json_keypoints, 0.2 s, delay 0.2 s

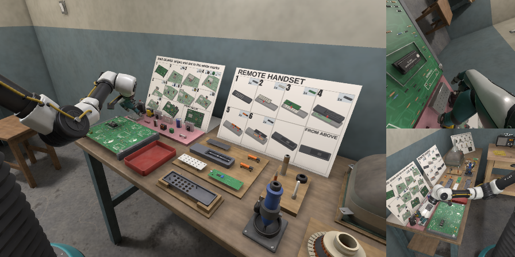R 577 -398 50, 40 -30 -87, 61 80 0, 54, tips 15 0 124, 15 94 125, 6 44 74, -10 40 66, -21 39 59. Base. Camera -355 -707 465, 88 2 -48, 2 -100 0
{"arm": {"points": [529.3, -361.5, 154.4, 554.4, -427.4, 50.5, 599.3, -368.5, 50.5], "thumb": [15.0, -0.2, 124.2], "index": [15.4, 94.0, 125.2], "middle": [6.3, 43.8, 74.0], "ring": [-9.8, 40.4, 65.9], "little": [-21.5, 39.2, 59.1]}, "base": [0.0, 0.0, 0.000]}

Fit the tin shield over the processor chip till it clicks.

{"arm": {"points": [533.5, -366.5, 133.3, 558.6, -432.6, 29.5, 603.8, -373.5, 29.4], "thumb": [15.1, -0.1, 124.2], "index": [15.3, 94.4, 125.2], "middle": [6.3, 43.5, 73.5], "ring": [-9.8, 40.4, 65.7], "little": [-21.4, 39.2, 58.7]}, "base": [0.0, -0.1, 0.000]}
